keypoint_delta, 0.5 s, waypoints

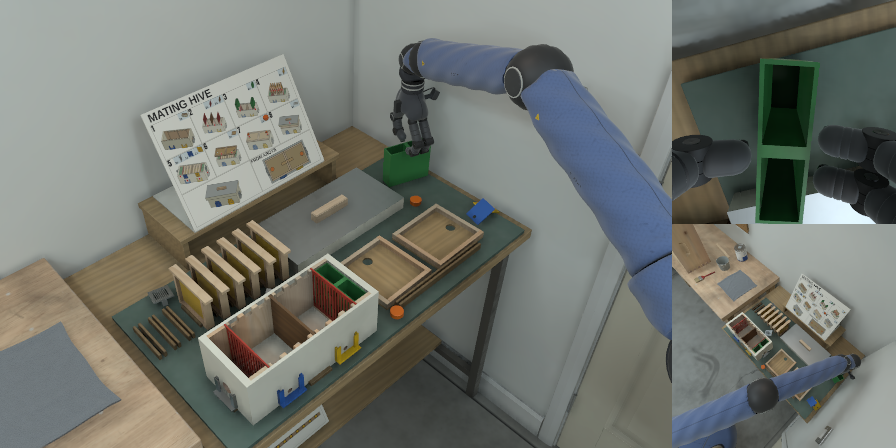R 191 1063 1517, 0 100 0, 42 0 -91, 43, tips 0 -34 158, 15 32 160, -15 32 160. Base. Camera 1189, -1 66 75, 100 1 0

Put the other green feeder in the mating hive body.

R500503500503500496499500504t500499500i500500500m500500500 B500500500
